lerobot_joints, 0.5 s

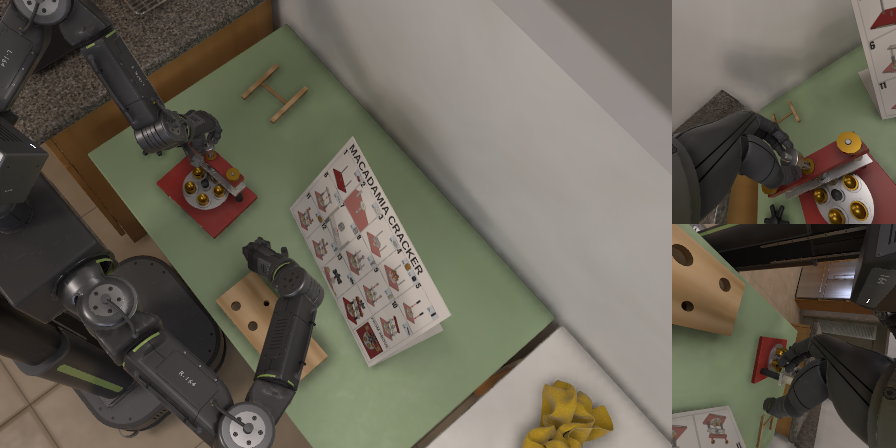R joints 82 89 -101 122 131 -49 -142, 380 -247 155, 58 41 -71, -66 74 -11, 44, tips 13 11 104, 20 67 106, 5 68 106, -8 34 55, -18 32 50. L joints 127 9 -125 124 75 -65 129, 427 8 208, -4 -4 -100, -97 -24 5, 21, tips 14 -20 105, 20 -54 105, 5 -54 105, -9 -36 47, -18 -35 42. Torso joints 738. Base. Camera 155 -612 1550, 25 21 -94, 74 -67 4
{"right_j1.pos": 82.0, "right_j2.pos": 89.2, "right_j3.pos": -101.5, "right_j4.pos": 122.4, "right_j5.pos": 131.0, "right_j6.pos": -49.3, "right_j7.pos": -141.5, "right_grip.pos": 55, "right_thumb_x.pos": 12.8, "right_thumb_y.pos": 10.7, "right_thumb_z.pos": 104.4, "right_index_x.pos": 20.0, "right_index_y.pos": 67.3, "right_index_z.pos": 105.7, "right_middle_x.pos": 4.9, "right_middle_y.pos": 68.1, "right_middle_z.pos": 105.7, "right_ring_x.pos": -8.5, "right_ring_y.pos": 33.8, "right_ring_z.pos": 55.2, "right_little_x.pos": -18.1, "right_little_y.pos": 32.5, "right_little_z.pos": 50.0, "left_j1.pos": 127.1, "left_j2.pos": 9.4, "left_j3.pos": -125.5, "left_j4.pos": 123.5, "left_j5.pos": 75.3, "left_j6.pos": -65.0, "left_j7.pos": 129.0, "left_grip.pos": 26, "left_thumb_x.pos": 13.6, "left_thumb_y.pos": -20.3, "left_thumb_z.pos": 104.6, "left_index_x.pos": 19.9, "left_index_y.pos": -53.8, "left_index_z.pos": 105.0, "left_middle_x.pos": 4.9, "left_middle_y.pos": -53.7, "left_middle_z.pos": 105.2, "left_ring_x.pos": -8.5, "left_ring_y.pos": -35.8, "left_ring_z.pos": 46.7, "left_little_x.pos": -18.3, "left_little_y.pos": -35.4, "left_little_z.pos": 42.3, "t1.pos": 738.3, "forward.pos": 0.0, "left.pos": 0.0, "turn_left.pos": 0.0}

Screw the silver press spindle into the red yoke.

{"right_j1.pos": 82.1, "right_j2.pos": 89.4, "right_j3.pos": -101.4, "right_j4.pos": 122.5, "right_j5.pos": 131.0, "right_j6.pos": -49.5, "right_j7.pos": -141.6, "right_grip.pos": 55, "right_thumb_x.pos": 12.4, "right_thumb_y.pos": 11.3, "right_thumb_z.pos": 104.4, "right_index_x.pos": 20.0, "right_index_y.pos": 67.3, "right_index_z.pos": 105.7, "right_middle_x.pos": 4.9, "right_middle_y.pos": 68.2, "right_middle_z.pos": 105.6, "right_ring_x.pos": -8.5, "right_ring_y.pos": 33.8, "right_ring_z.pos": 54.5, "right_little_x.pos": -17.9, "right_little_y.pos": 32.4, "right_little_z.pos": 50.1, "left_j1.pos": 125.6, "left_j2.pos": 26.1, "left_j3.pos": -131.5, "left_j4.pos": 123.1, "left_j5.pos": 76.9, "left_j6.pos": -25.8, "left_j7.pos": 50.9, "left_grip.pos": 7, "left_thumb_x.pos": 14.3, "left_thumb_y.pos": -37.3, "left_thumb_z.pos": 99.6, "left_index_x.pos": 18.2, "left_index_y.pos": -43.8, "left_index_z.pos": 102.3, "left_middle_x.pos": 4.9, "left_middle_y.pos": -46.7, "left_middle_z.pos": 103.1, "left_ring_x.pos": -8.6, "left_ring_y.pos": -36.0, "left_ring_z.pos": 46.4, "left_little_x.pos": -17.9, "left_little_y.pos": -35.4, "left_little_z.pos": 42.3, "t1.pos": 737.8, "forward.pos": 0.2, "left.pos": -0.2, "turn_left.pos": 0.0}
